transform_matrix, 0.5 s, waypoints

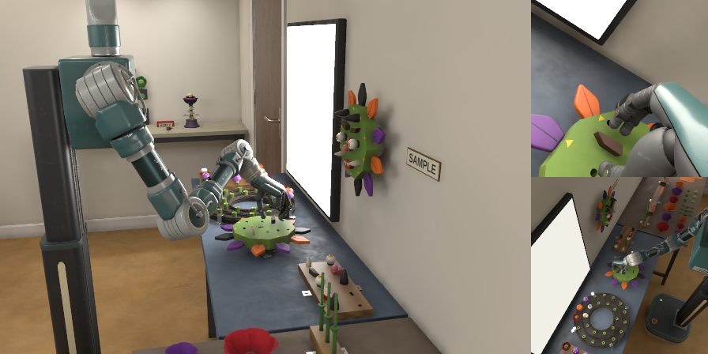R 488 84 93, 0 0 -100, 98 -19 0, 38, tips 15 18 124, 24 71 126, 6 71 125, -10 41 63, -22 39 56. Base. Camera 198 -1295 626, 18 94 -28, 98 -19 -1
matrix: 0.192 0.981 0.004 0.488 0.981 -0.192 0.002 0.084 0.003 0.003 -1.000 0.093; gripper: 0.038; thumb: 0.015 0.018 0.124; index: 0.024 0.071 0.126; middle: 0.006 0.071 0.125; ring: -0.010 0.041 0.063; little: -0.022 0.039 0.056
base: 0.000 0.000 0.000

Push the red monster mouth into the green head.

matrix: 0.094 0.996 0.003 0.513 0.996 -0.094 0.005 -0.108 0.006 0.002 -1.000 0.103; gripper: 0.033; thumb: 0.015 0.022 0.125; middle: 0.006 0.070 0.125; ring: -0.010 0.041 0.066; little: -0.021 0.039 0.059
